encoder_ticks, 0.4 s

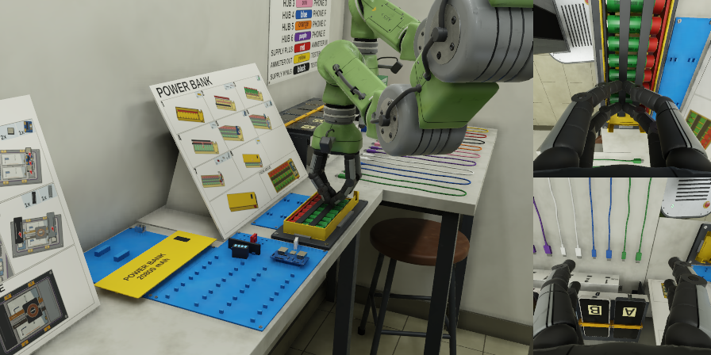R joints 52 -24 84 46 129 135 -12, 327 -514 144, 0 0 -100, 0 100 0, 126, tips 18 -74 147, 18 74 147, -18 74 147, -18 -75 146. L joints -59 10 24 69 135 128 8, 319 -201 47, 0 -1 -100, 99 -10 0, 0, tips 19 7 147, 18 -7 147, -18 -7 147, -18 8 146. Torso joints 767. Base. Camera 127 829 420, 29 -90 -31, -95 -31 3
2639,1777,3005,2574,3521,3585,1910,126,18,-74,147,18,74,147,-18,74,147,-18,-75,146,1378,2162,2321,2832,3581,3502,2134,0,19,7,147,18,-7,147,-18,-7,147,-18,8,146,767,0,0,2048

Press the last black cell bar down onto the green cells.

2639,1780,3003,2572,3522,3584,1911,126,18,-74,147,18,74,147,-18,74,147,-18,-74,146,1408,2094,2355,2882,3555,3537,2080,0,19,2,145,18,1,145,-18,-1,145,-18,2,144,767,0,0,2048
